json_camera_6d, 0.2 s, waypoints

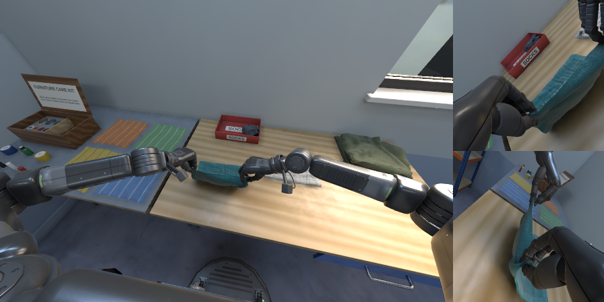R 80 118 612, -23 61 76, -92 -39 3, 0, tips 14 45 122, 23 56 125, 4 56 125, -12 50 122, -28 52 109. L -139 72 618, 8 58 81, -48 73 -48, 0, tips 15 -39 125, 21 -53 126, 2 -48 126, -13 -47 121, -27 -49 110. Base. Head 9 46. Camera 1440, 0 -69 -72
{"right": {"position": [0.080, 0.118, 0.612], "rotation": [-0.315, 0.687, -0.655, -0.920, -0.390, 0.034], "gripper": 0.000, "thumb": [0.014, 0.045, 0.122], "index": [0.023, 0.056, 0.125], "middle": [0.004, 0.056, 0.125], "ring": [-0.012, 0.050, 0.122], "little": [-0.028, 0.052, 0.109]}, "left": {"position": [-0.139, 0.072, 0.618], "rotation": [0.871, 0.353, -0.343, -0.485, 0.734, -0.476], "gripper": 0.000, "thumb": [0.015, -0.039, 0.125], "index": [0.021, -0.053, 0.126], "middle": [0.002, -0.048, 0.126], "ring": [-0.013, -0.047, 0.121], "little": [-0.027, -0.049, 0.110]}, "base": [0.000, 0.000, 0.000], "head": [0.158, 0.800]}

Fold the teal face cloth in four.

{"right": {"position": [0.078, 0.137, 0.610], "rotation": [-0.328, 0.683, -0.653, -0.916, -0.399, 0.044], "gripper": 0.000, "thumb": [0.019, 0.071, 0.108], "index": [0.020, 0.037, 0.117], "middle": [0.004, 0.047, 0.120], "ring": [-0.012, 0.051, 0.122], "little": [-0.028, 0.052, 0.109]}, "left": {"position": [-0.142, 0.093, 0.617], "rotation": [0.870, 0.356, -0.341, -0.487, 0.726, -0.485], "gripper": 0.000, "thumb": [0.020, -0.077, 0.105], "index": [0.019, -0.029, 0.115], "middle": [0.005, -0.039, 0.120], "ring": [-0.013, -0.047, 0.121], "little": [-0.027, -0.049, 0.110]}, "base": [0.000, 0.000, 0.000], "head": [0.158, 0.799]}
